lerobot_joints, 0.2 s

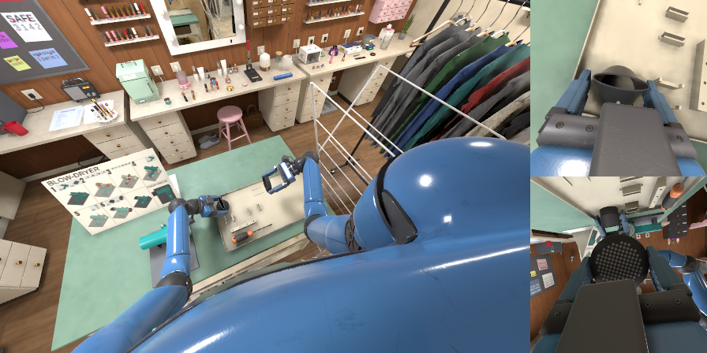R joints 28 13 81 64 -113 81, 482 -224 152, 8 90 -43, -100 7 -3, 80. L joints -6 15 67 46 -76 -88, 530 10 29, 6 -71 -70, -100 -9 0, 80. Torso joints 827. Base. Camera 95 -30 860, 50 -23 -83, -42 -91 0
{"right_j1.pos": 28.5, "right_j2.pos": 13.0, "right_j3.pos": 80.8, "right_j4.pos": 63.7, "right_j5.pos": -112.8, "right_j6.pos": 81.0, "right_grip.pos": 85, "left_j1.pos": -6.3, "left_j2.pos": 14.9, "left_j3.pos": 66.6, "left_j4.pos": 45.8, "left_j5.pos": -76.0, "left_j6.pos": -87.9, "left_grip.pos": 85, "t1.pos": 826.7, "forward.pos": 0.0, "left.pos": 0.0, "turn_left.pos": 0.0}

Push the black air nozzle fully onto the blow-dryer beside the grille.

{"right_j1.pos": 28.5, "right_j2.pos": 13.0, "right_j3.pos": 80.7, "right_j4.pos": 63.7, "right_j5.pos": -112.7, "right_j6.pos": 80.9, "right_grip.pos": 75, "left_j1.pos": -6.3, "left_j2.pos": 14.9, "left_j3.pos": 66.9, "left_j4.pos": 45.8, "left_j5.pos": -76.2, "left_j6.pos": -87.8, "left_grip.pos": 43, "t1.pos": 826.7, "forward.pos": 0.0, "left.pos": -0.1, "turn_left.pos": 0.0}
